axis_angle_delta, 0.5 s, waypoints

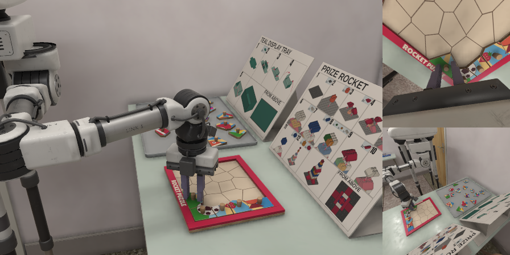R 605 -281 30, 0 1 -100, 87 -49 0, 24. Base. Camera 472 -993 526, 17 90 -41, 98 -19 -2

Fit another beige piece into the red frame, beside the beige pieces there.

position: 0.1 1.2 3.0; rotation: -0.10 0.22 -0.97 0.5
base: 0.0 0.0 0.0
